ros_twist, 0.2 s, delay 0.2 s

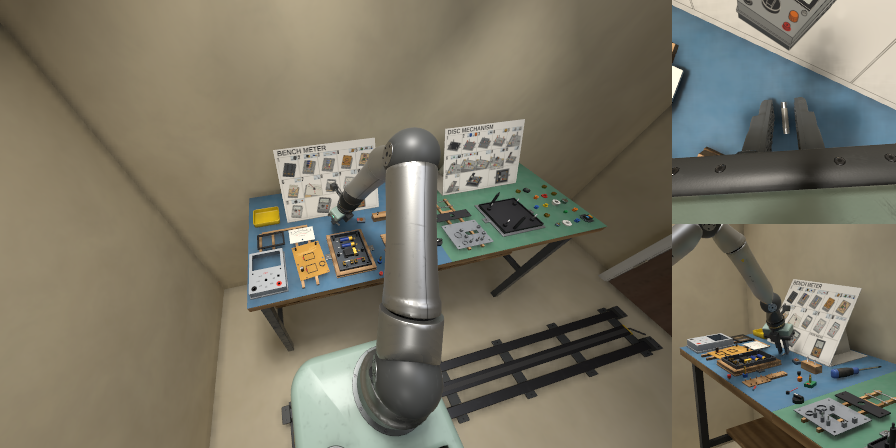R 639 -28 20, 35 20 -91, 49 -87 0, 20. Base. Head -14 48. Camera 9 131 727, 64 -16 -75, -24 -97 0

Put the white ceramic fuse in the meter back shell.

twist: {linear: {x: 0.000, y: 0.000, z: 0.000}, angular: {x: 0.00, y: 0.00, z: 0.00}}
gripper: {position: 0.020}
cmd_vel: {linear: {x: 0.000, y: 0.000}, angular: {z: 0.00}}
head: {pan: 0.00, tilt: 0.00}
